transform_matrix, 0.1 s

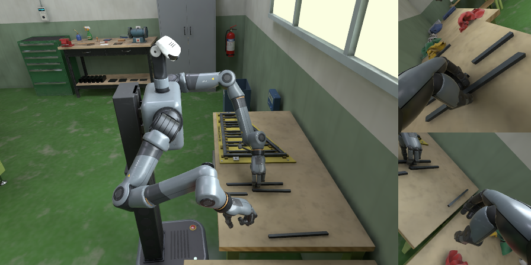R 299 -518 177, 5 1 -100, 98 18 5, 41, tips 17 18 124, 26 76 125, 6 76 125, -13 41 66. L 469 -150 18, -1 -6 -100, 11 99 -6, 19, tips 17 -29 124, 25 -65 125, 6 -65 125, -13 -40 67. Base. Camera 134 -1130 909, 6 86 -51, 100 -9 -4
right matrix: -0.181 0.982 0.052 0.299 0.983 0.181 0.014 -0.518 0.004 0.054 -0.999 0.177; gripper: 0.041; thumb: 0.017 0.018 0.124; index: 0.026 0.076 0.125; middle: 0.006 0.076 0.125; ring: -0.013 0.041 0.066
left matrix: -0.994 0.113 -0.008 0.469 0.113 0.992 -0.062 -0.150 0.001 -0.063 -0.998 0.018; gripper: 0.019; thumb: 0.017 -0.029 0.124; index: 0.025 -0.065 0.125; middle: 0.006 -0.065 0.125; ring: -0.013 -0.040 0.067
base: 0.000 0.000 0.000

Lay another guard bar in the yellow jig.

right matrix: -0.181 0.982 0.051 0.300 0.983 0.181 0.014 -0.518 0.005 0.053 -0.999 0.176; gripper: 0.042; thumb: 0.016 0.017 0.123
left matrix: -0.993 0.114 -0.009 0.469 0.114 0.991 -0.064 -0.150 0.001 -0.064 -0.998 0.016; gripper: 0.011; thumb: 0.017 -0.034 0.124; index: 0.025 -0.060 0.125; middle: 0.006 -0.061 0.125; ring: -0.013 -0.040 0.066
